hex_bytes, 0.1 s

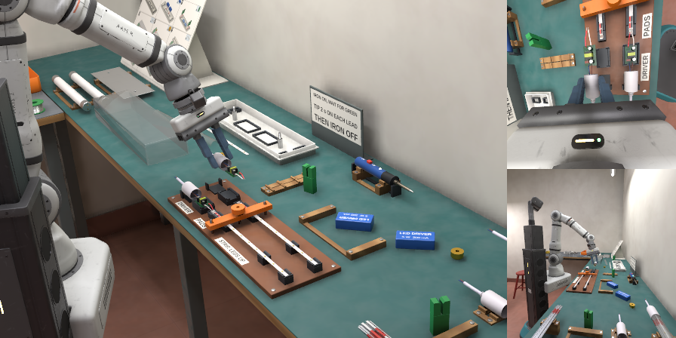R -125 676 1466, 38 91 -16, -84 26 -47, 26. Base. Camera 761, -4 43 90, 100 8 0

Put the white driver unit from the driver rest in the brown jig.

7E6833851800800800FFF800800800
